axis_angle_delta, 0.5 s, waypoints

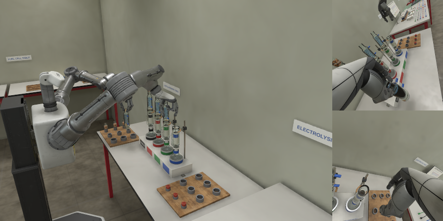R 643 -225 404, 2 -2 -100, 85 -52 3, 32, tips 13 17 134, 17 84 136, 7 47 80, -11 43 71. L 524 189 323, 0 0 -100, -69 72 0, 16, tips 16 -32 134, 26 -64 135, 7 -64 135, -12 -47 60. Base. Camera 12 -1412 924, 43 83 -35, 89 -46 -2

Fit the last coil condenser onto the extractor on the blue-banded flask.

right position: -5.6 -3.4 0.0; rotation: 0.05 0.05 1.00 21.0; gripper: 3.2; thumb: 0.0 0.0 0.0; index: 0.0 0.0 0.0; middle: 0.0 0.0 0.0; ring: 0.0 0.0 0.0
left position: 6.4 -16.9 7.8; rotation: -0.69 -0.71 -0.11 0.4; gripper: 0.0; thumb: 0.0 -2.6 -0.9; index: -0.2 1.2 -0.5; middle: -0.1 1.3 -0.6; ring: 0.0 0.1 0.0
base: 0.0 0.0 0.0
